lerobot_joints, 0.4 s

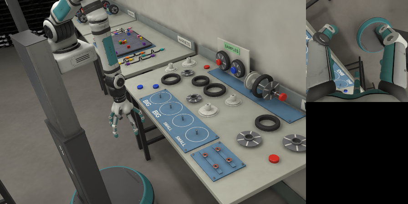R joints 81 51 129 -89 0 -80, 113 -339 153, 0 -1 -100, 3 100 -1, 146, tips 0 -81 147, 77 -25 147, 48 66 147, -48 66 147, -77 -25 147. Torso joints 949. Base. Camera -371 -1371 957, 46 72 -53, 77 -61 -17
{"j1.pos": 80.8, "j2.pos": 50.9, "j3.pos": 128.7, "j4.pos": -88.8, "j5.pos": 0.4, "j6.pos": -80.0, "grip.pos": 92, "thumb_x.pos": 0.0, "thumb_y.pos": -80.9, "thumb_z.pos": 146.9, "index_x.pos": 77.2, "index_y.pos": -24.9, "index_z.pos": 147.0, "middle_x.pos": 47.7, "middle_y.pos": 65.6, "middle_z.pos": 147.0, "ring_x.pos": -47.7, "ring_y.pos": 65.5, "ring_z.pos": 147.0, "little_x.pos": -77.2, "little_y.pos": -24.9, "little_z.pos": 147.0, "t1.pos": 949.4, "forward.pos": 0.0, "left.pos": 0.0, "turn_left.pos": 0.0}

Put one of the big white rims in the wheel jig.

{"j1.pos": 76.0, "j2.pos": 50.1, "j3.pos": 125.7, "j4.pos": -40.2, "j5.pos": 3.8, "j6.pos": -122.7, "grip.pos": 74, "thumb_x.pos": 0.0, "thumb_y.pos": -70.2, "thumb_z.pos": 147.0, "index_x.pos": 61.2, "index_y.pos": -20.1, "index_z.pos": 147.0, "middle_x.pos": 37.1, "middle_y.pos": 51.2, "middle_z.pos": 147.0, "ring_x.pos": -37.1, "ring_y.pos": 51.2, "ring_z.pos": 147.0, "little_x.pos": -61.2, "little_y.pos": -20.1, "little_z.pos": 147.0, "t1.pos": 931.9, "forward.pos": 0.0, "left.pos": 0.0, "turn_left.pos": 0.0}
